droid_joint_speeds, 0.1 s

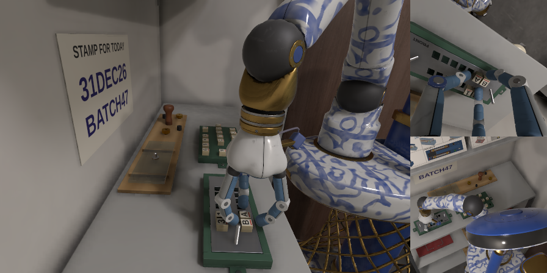R joints -47 28 -7 101 5 50 -52, 408 315 42, 1 2 -100, -1 100 2, 34, tips 0 -25 146, 22 12 147, -22 13 147. Torso joints 478. Base. Camera 492 611 307, -3 -91 -40, -100 0 5

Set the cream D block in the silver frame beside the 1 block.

[0.01, -0.12, 0.00, -0.04, -0.02, 0.16, 0.00, 0.76, 0.000, 0.000, 0.000, 0.000, 0.000, 0.000, 0.000, 0.000, 0.000, 0.000, 0.000, 0.000, 0.00]
